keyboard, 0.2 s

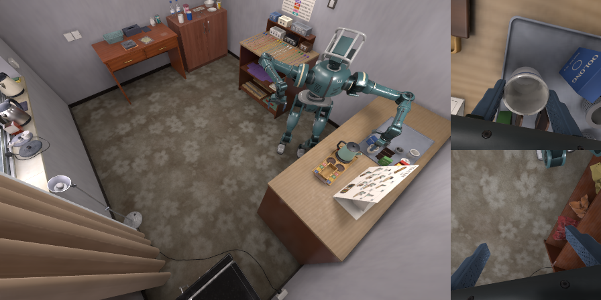R 385 1093 1112, 0 100 0, 95 0 -30, 110. L 1120 1223 795, 0 100 0, 82 0 58, 59. Base. Camera 1298, -2 84 54, 100 3 0

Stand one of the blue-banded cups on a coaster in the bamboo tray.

L> a28 r16 s27 x3
